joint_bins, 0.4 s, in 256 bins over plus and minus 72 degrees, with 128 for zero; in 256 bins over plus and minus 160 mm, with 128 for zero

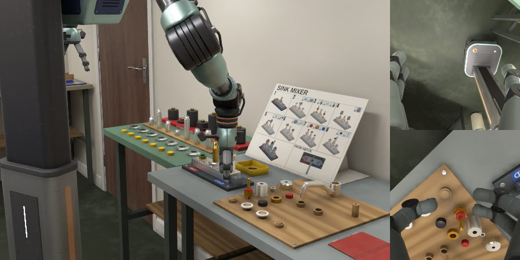R joints -41 42 109 35 -64 -13, 208 -404 70, 0 0 -100, 89 46 0, 43, tips 0 -31 130, 12 30 131, -12 30 131. L joints -43 141 118 -69 30 -53, 410 361 322, 0 0 -100, 0 -100 0, 126, tips 0 75 145, 12 -74 147, -12 -74 147. Torso joints 944. Base. Camera -973 -981 531, 84 48 -24, 50 -87 0

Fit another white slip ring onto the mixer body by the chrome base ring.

113 151 109 153 160 119 87 128 128 128 128 128 128 128 128 128 128 128 128 128 128 128 255 128 128 128 128 128 128 128 128 128 128 128 128 128
